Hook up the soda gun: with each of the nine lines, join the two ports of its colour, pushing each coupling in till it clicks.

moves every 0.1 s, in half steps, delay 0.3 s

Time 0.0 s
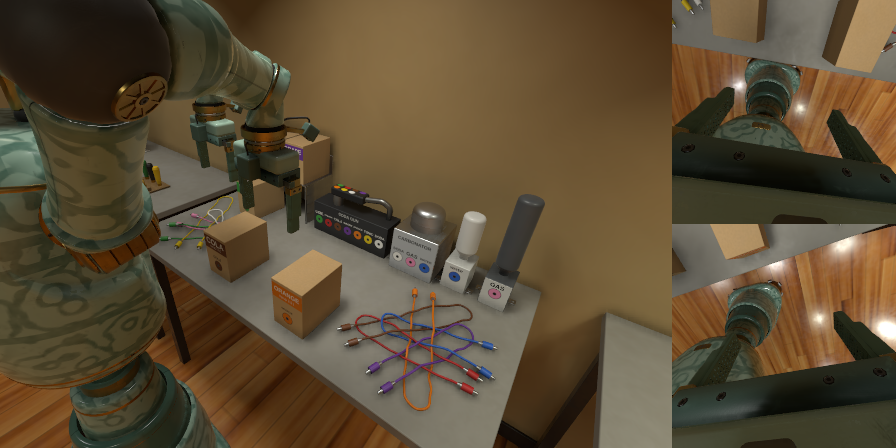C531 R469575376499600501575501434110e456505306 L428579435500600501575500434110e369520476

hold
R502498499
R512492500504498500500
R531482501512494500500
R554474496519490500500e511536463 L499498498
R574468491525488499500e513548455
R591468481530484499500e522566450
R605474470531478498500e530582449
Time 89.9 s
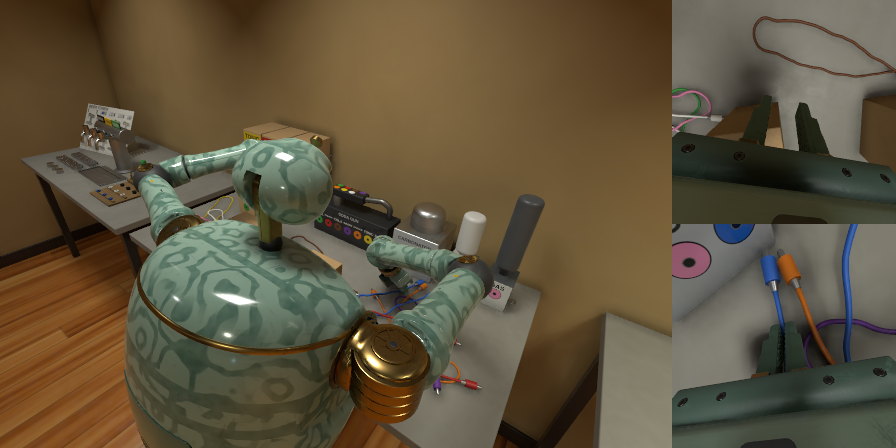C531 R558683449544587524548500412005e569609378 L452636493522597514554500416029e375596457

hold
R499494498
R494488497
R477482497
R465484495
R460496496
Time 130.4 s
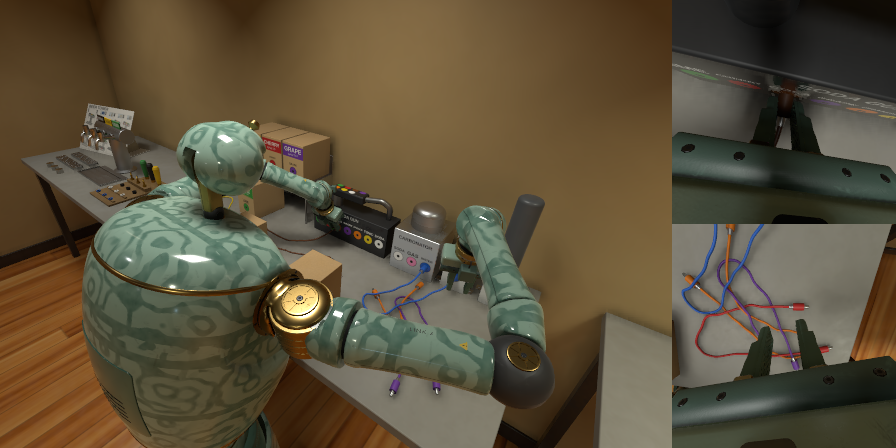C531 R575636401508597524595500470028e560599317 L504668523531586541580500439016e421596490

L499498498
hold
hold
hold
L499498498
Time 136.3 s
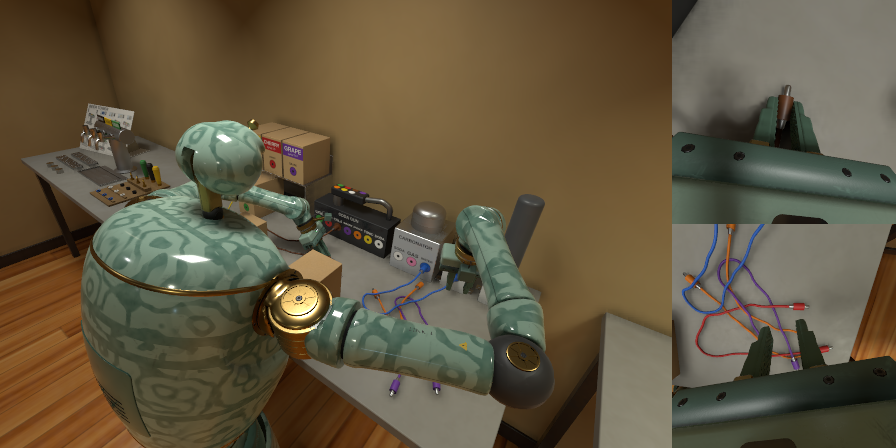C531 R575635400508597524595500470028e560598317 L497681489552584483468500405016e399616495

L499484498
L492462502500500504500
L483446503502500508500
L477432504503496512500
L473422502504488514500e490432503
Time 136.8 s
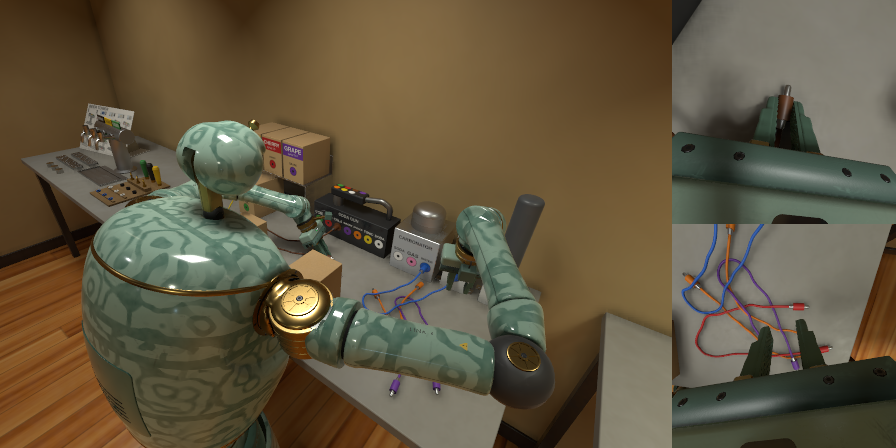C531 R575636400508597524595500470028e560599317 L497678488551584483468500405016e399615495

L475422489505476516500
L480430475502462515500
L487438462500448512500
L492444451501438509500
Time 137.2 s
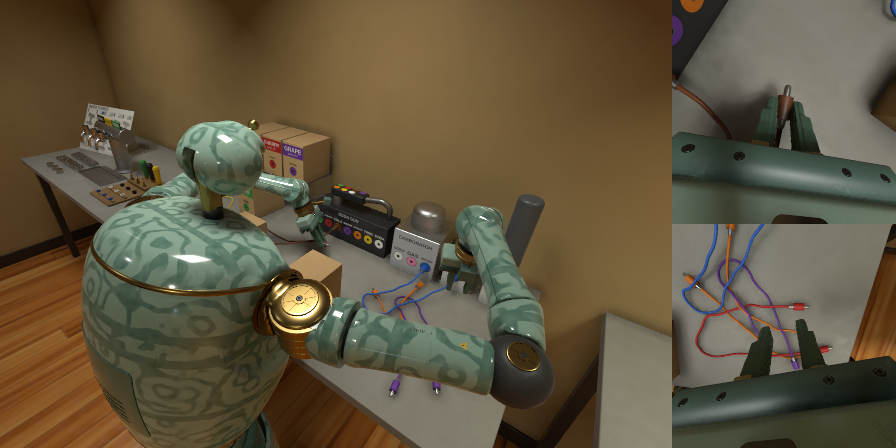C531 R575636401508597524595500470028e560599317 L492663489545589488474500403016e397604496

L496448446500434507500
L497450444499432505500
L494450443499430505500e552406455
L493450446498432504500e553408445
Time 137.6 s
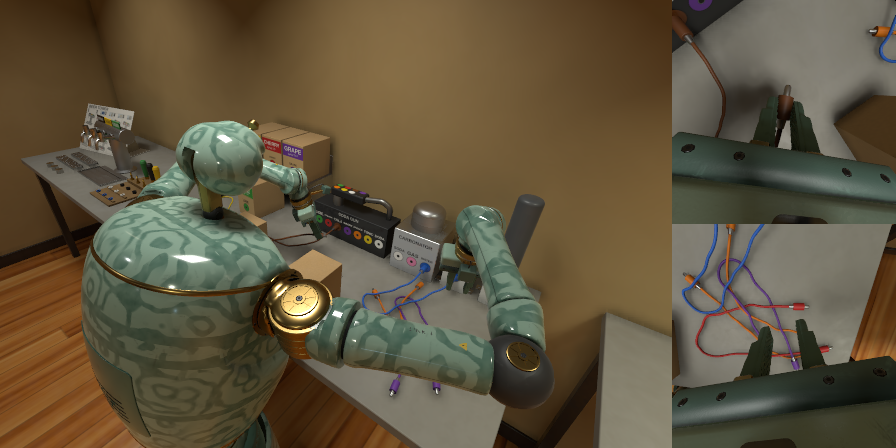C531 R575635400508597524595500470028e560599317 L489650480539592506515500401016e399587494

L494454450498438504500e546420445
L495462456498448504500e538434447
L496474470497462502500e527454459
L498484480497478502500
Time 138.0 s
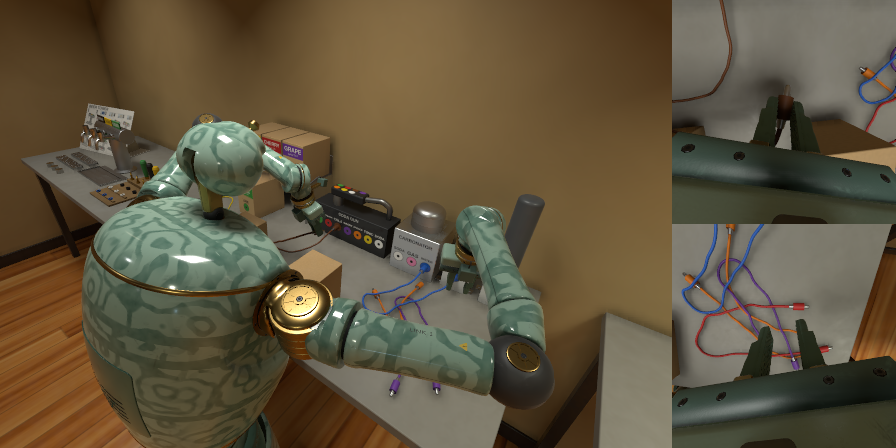C531 R575636400508597524595500470028e560599317 L488640468529593523561500421016e409568485

L499492491498490501500
hold
L499498498
hold
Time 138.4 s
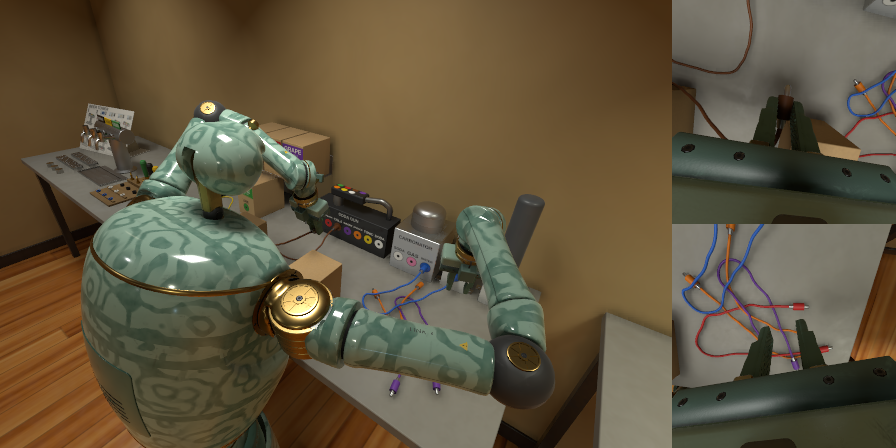C531 R575636401508597524595500470028e560598317 L487635462521594527579501438016e415557476

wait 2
B499501500
B494506500
B487512500
B481518500
B475524500
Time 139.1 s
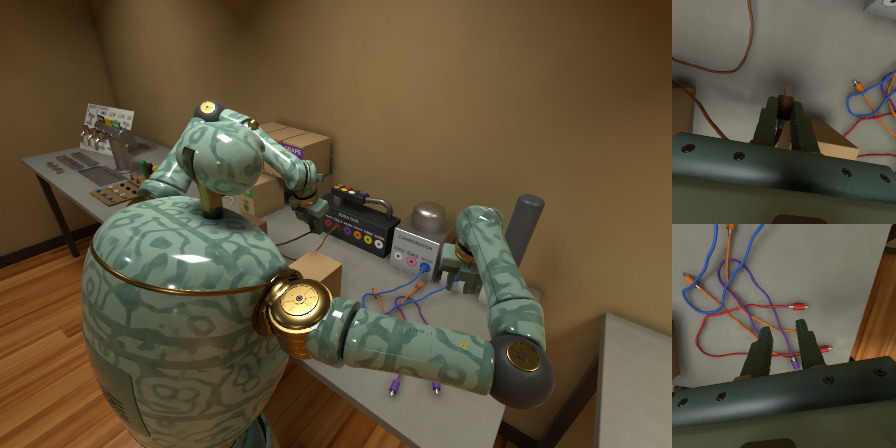C531 R575636400508597524595500470028e559598317 L487635462521594527579501438016e415557475

B470529500
B466533501
B462536501
B458539500
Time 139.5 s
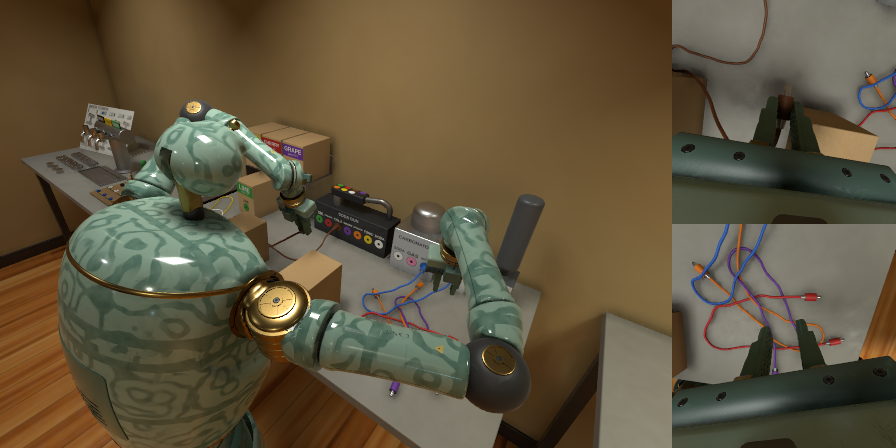C531 R564636399508597524595500470028e549598315 L477635460521594527579501438016e405557474

B457541500
B456542501
B457542501
B459540500
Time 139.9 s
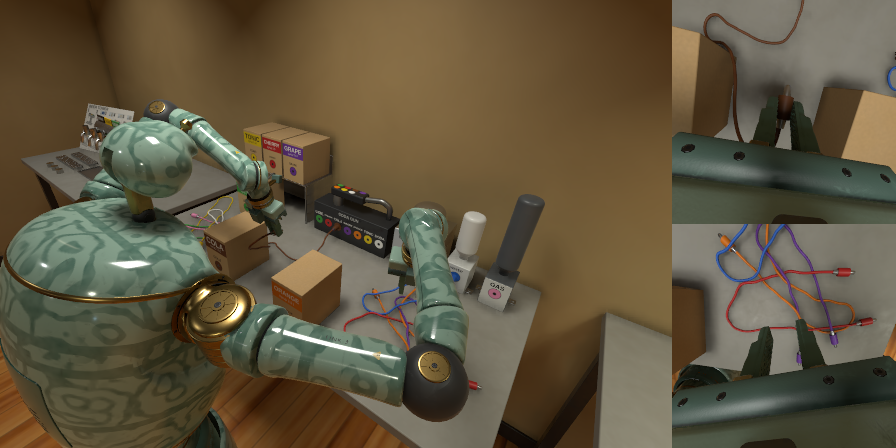C531 R542636396508597524595500470028e526598312 L454635457521594527579500438016e382557470

B461538500
B464535501
B467531501
B472526500
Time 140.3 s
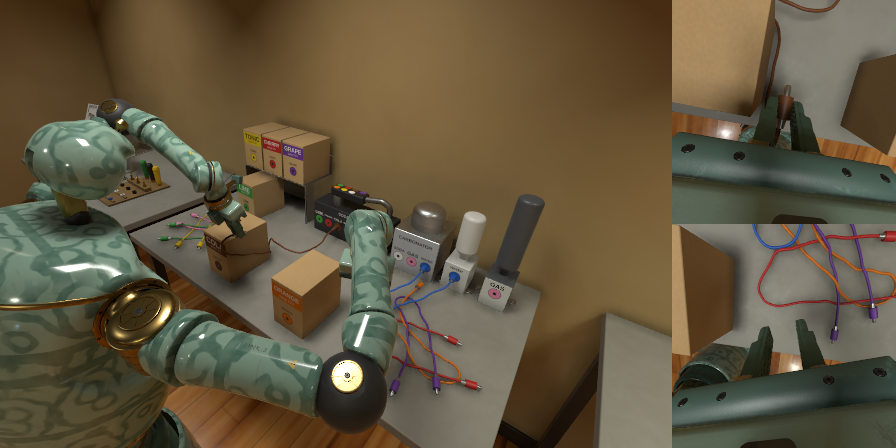C531 R515635392508597524596499470028e500598308 L427635453521594527579500439016e355557466

L502500499 B478521500
B484515500
B491508500
hold
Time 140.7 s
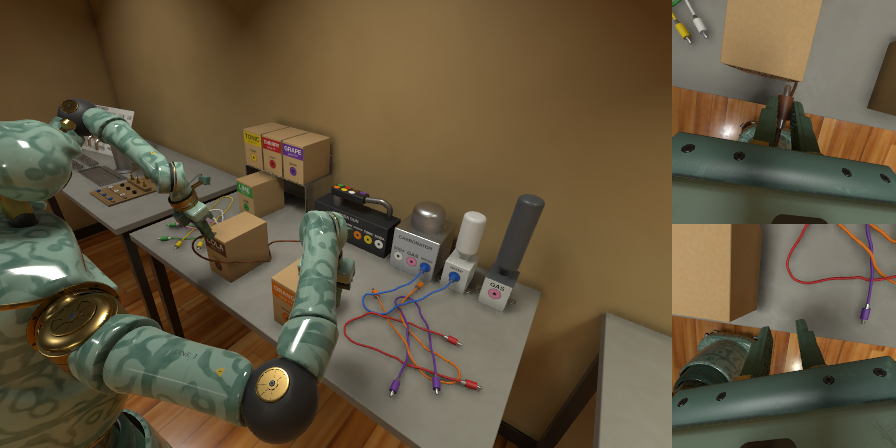C531 R495635389508597524596499471028e480598306 L407635450521594527579500439016e336557463

hold
hold
hold
hold
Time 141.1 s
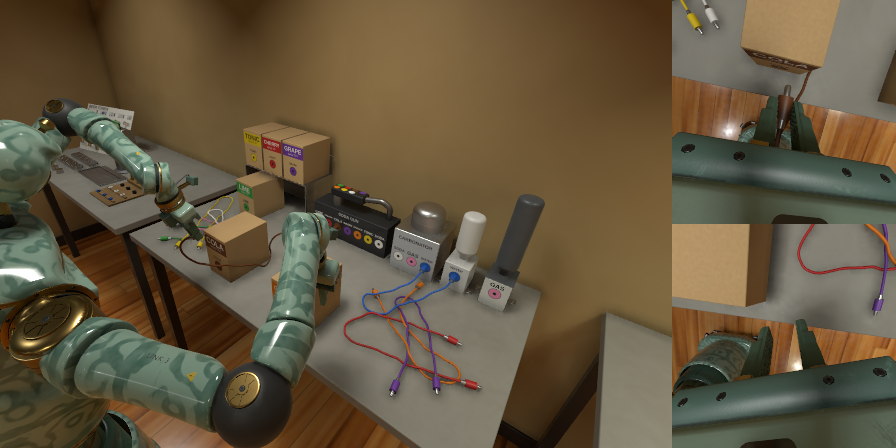C531 R489635388508597524596499470028e474598304 L401635449521594527579500439016e329557462

hold
hold
hold
R493498509 L495508496502500499500
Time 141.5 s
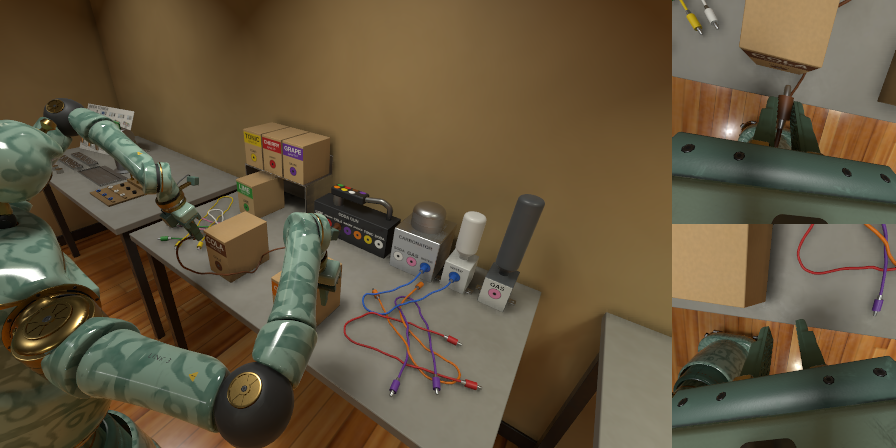C531 R489635388508597524596500471028e474598305 L401635449521594527579500439016e329557462

R487498522502498499497 L493520492505500497500
R481500542506494499500 L487540489508500493500
R472498558508492498497 L482556485513500490500
R463498575508492498500 L480570482516500488500
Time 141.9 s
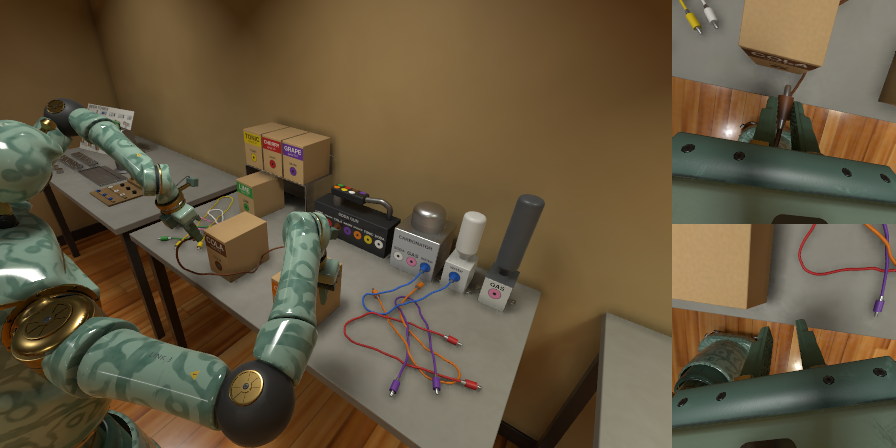C531 R489635390508597524596500471028e474598305 L401636449521594528579501439016e330557462

R459498587510492497500 L480578482515500486500
R454498595511490498500 L486578488513500487500
R453498593511490498496 L496568500511500491500
R453498593512490497500 L507560512506500494500
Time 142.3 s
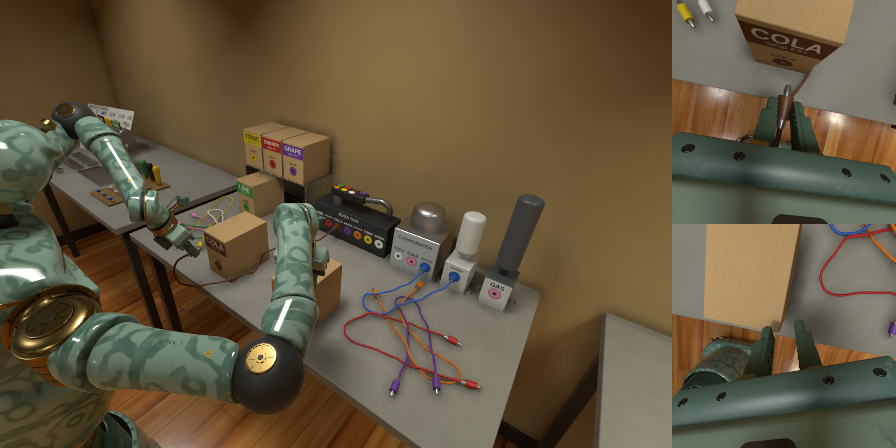C531 R482635404508595530597500476024e477597314 L398650446528588537579501439016e335558461

R454498595512490497500 L515552521e515562529
R454498595512490497500 L517542525502500499500e502568538
R454498595512490497496e491498575 L516534523e494564536
R453498593511490498500 L512522516e492548526
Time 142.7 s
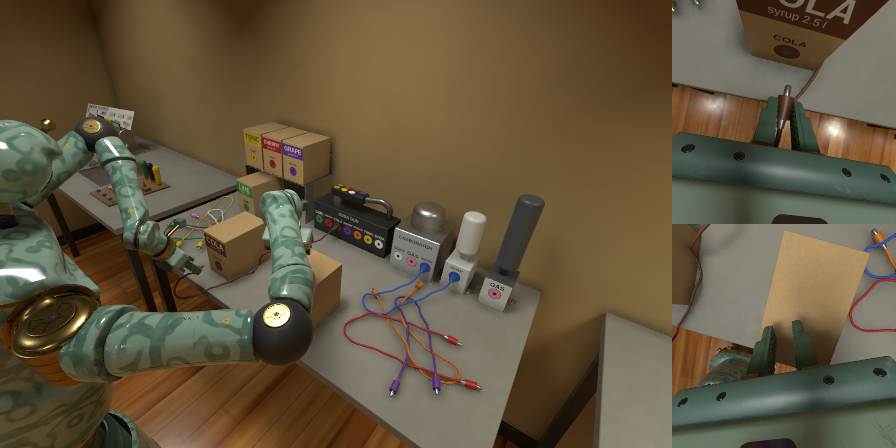C531 R472635424507592538599500484020e479597330 L398665447533584543579500439016e345567461

R455496592512490500500 L509512511e493530516
R455498592512488500500 L503506505
R453498593513488499496
R453498593513490499500
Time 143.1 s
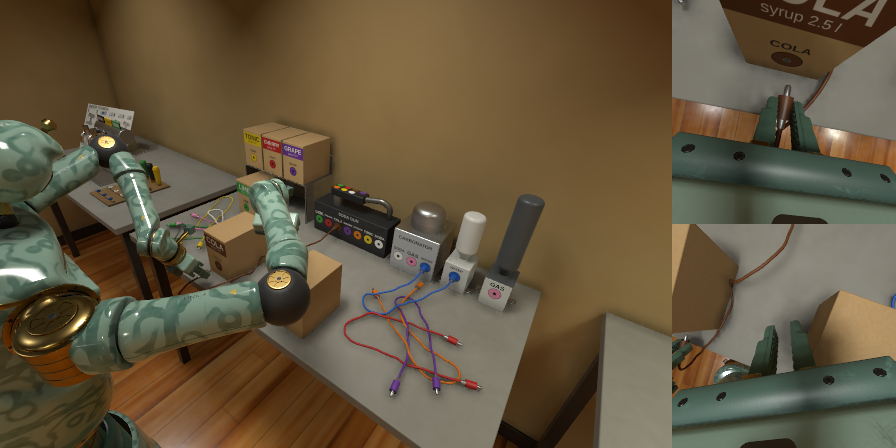C531 R462635445504589545600500491016e477596348 L401671451533584543579500439016e344580468

R455496592512490500500
R453496593512490500500
R453498593513490499497
R455498592513490499500
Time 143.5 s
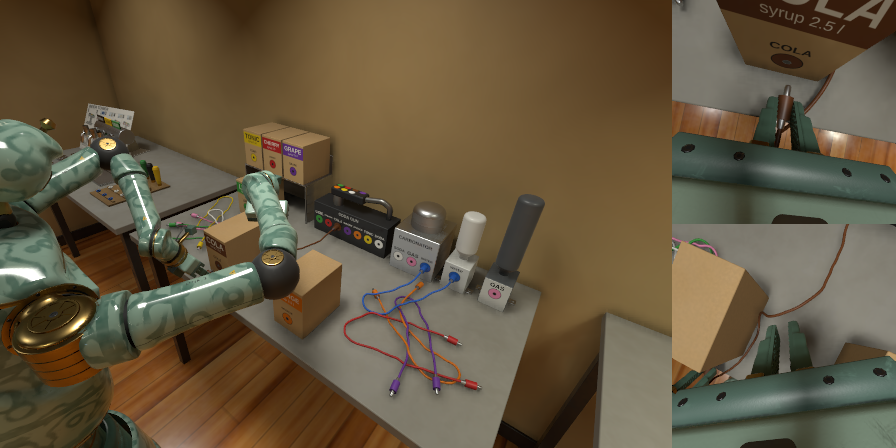C531 R452635466500585553600500499012e471599365 L401672452533584544579500439016e344582469

R455498592512490500500
R458504586511492498500
R463508575509494499500
R475516556507494500500
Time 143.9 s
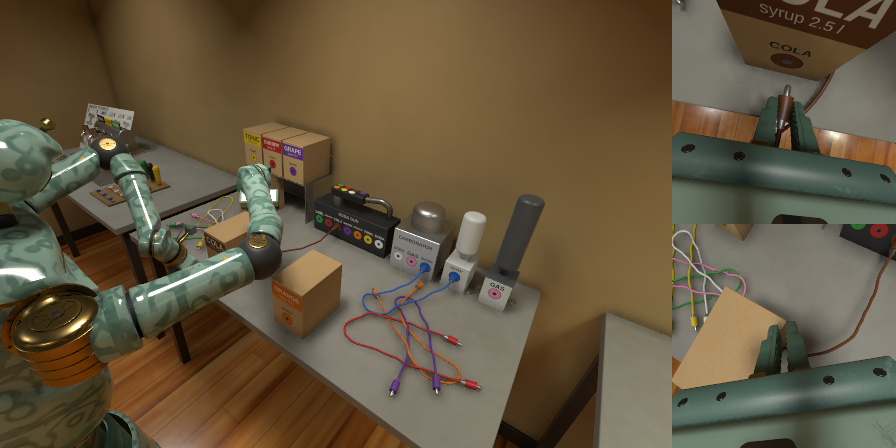C531 R441635486495581559600501507008e461601381 L401672452533584544579500439016e344582469

R484520540507496500503
R494518525504500500503
R500514512502500499497
R499518503
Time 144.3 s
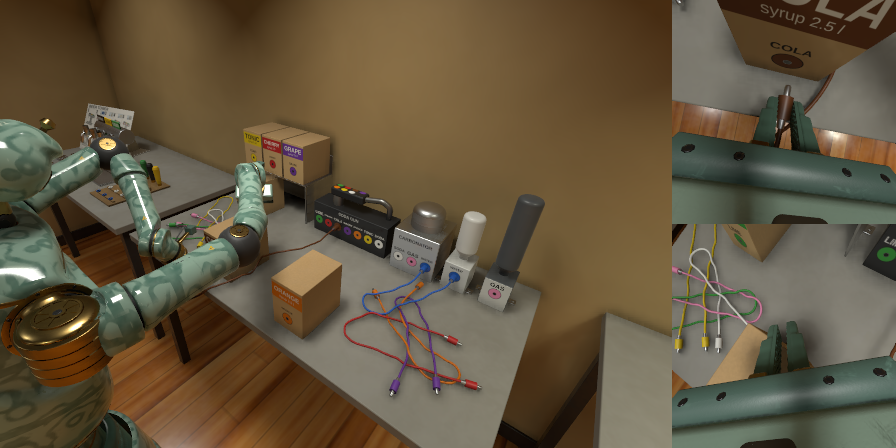C531 R434638501492577563599500513008e447604394 L401672452533584544579500439016e344582469

R500524500
R502526499
R502522499
R499516498
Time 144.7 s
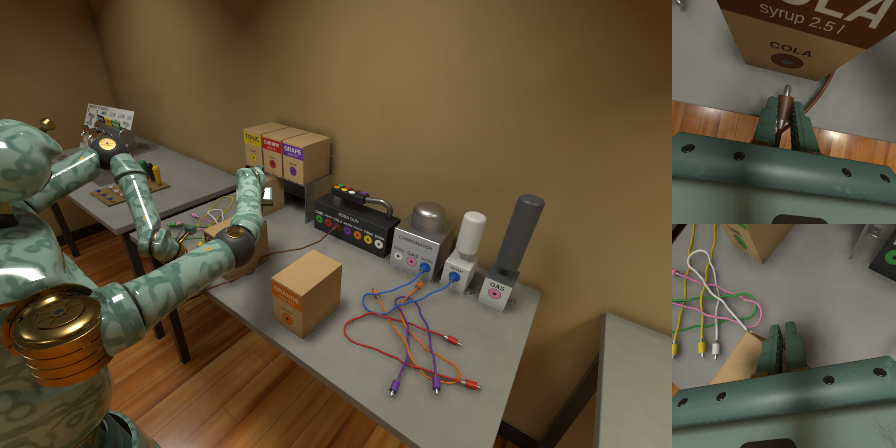C531 R434642504492577564599500513006e444607396 L401672452533584543579500439016e344582469

R499512498
hold
hold
L503500512498502501500
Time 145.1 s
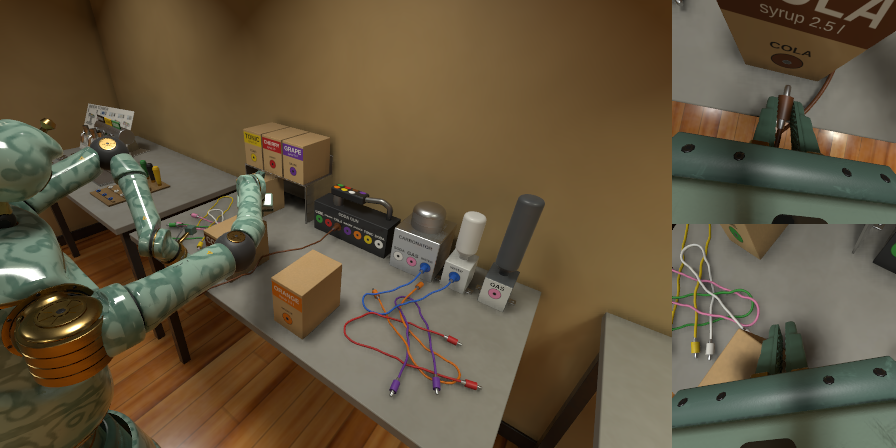C531 R434647504492577564599500513006e444609396 L401672452533584543579500439016e344582469

L503502524
L507502524
L510500517
L510498513
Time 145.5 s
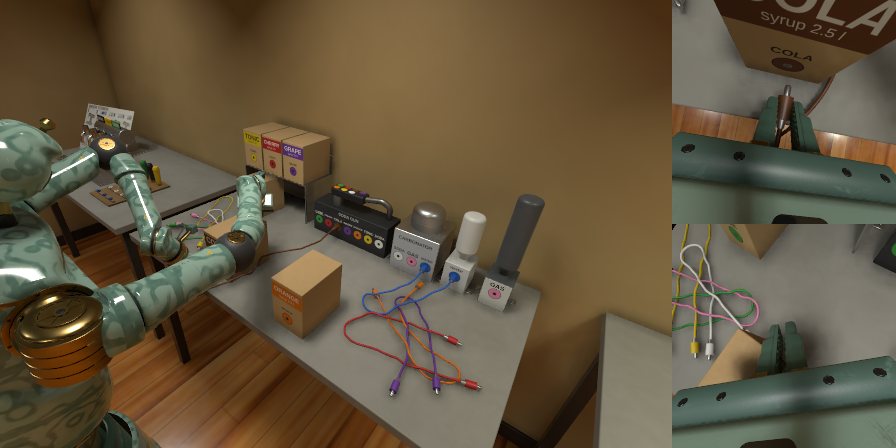C531 R434647504492576564599500513006e444610396 L402672454533584543579500438016e343582470

L510498513
L509498511
L509498511
L507498508
